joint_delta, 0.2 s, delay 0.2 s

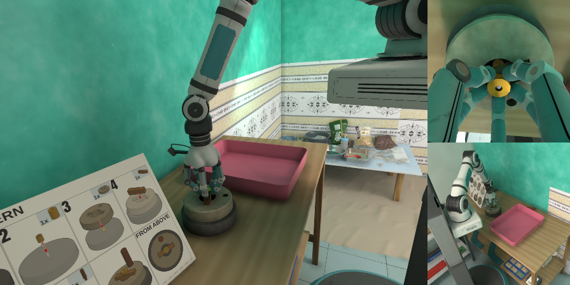R joints -47 56 96 0 28 166, 430 395 106, 0 -1 -100, -49 -87 0, 24, tips 0 -20 146, 20 -6 147, 12 17 146, -12 16 146, -20 -7 146. Torso joints 848. Base. Camera -72 804 489, 69 -63 -34, -70 -71 -10

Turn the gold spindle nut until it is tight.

R501496504504499188508t500495500i504498499m503503500r498504500l496499500 B500500500
